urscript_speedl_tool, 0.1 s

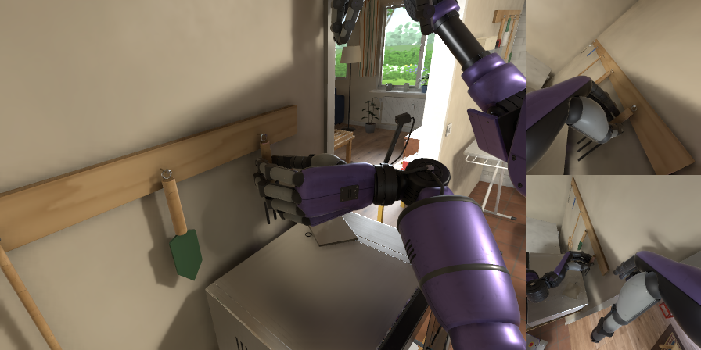R 296 -3 775, 0 100 0, -100 0 2, 168, tips 26 -19 216, 37 182 218, 7 183 219, -22 184 213, -49 181 180. L -7 270 645, -70 0 72, 72 0 70, 19, tips 26 -57 218, 37 -103 219, 7 -101 219, -22 -97 213, -49 -100 191. Camera 501, -4 42 91, 100 9 0

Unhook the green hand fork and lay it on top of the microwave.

speedl(in_tool([0.000, 0.000, 0.000, 0.00, 0.00, 0.00]), a=5) # right
rq_move(0) # right
set_thumb([0.000, 0.000, 0.000]) # right
set_index([0.000, 0.000, 0.000]) # right
set_middle([0.000, 0.000, 0.000]) # right
set_ring([0.000, 0.000, 0.000]) # right
set_little([0.000, 0.000, 0.000]) # right
speedl(in_tool([0.019, -0.014, 0.002, 0.00, 0.00, 0.00]), a=5) # left
rq_move(249) # left
set_thumb([0.000, 0.000, 0.000]) # left
set_index([0.003, 0.016, -0.003]) # left
set_middle([0.000, 0.011, -0.004]) # left
set_ring([0.000, 0.000, 0.000]) # left
set_little([0.000, 0.013, 0.000]) # left
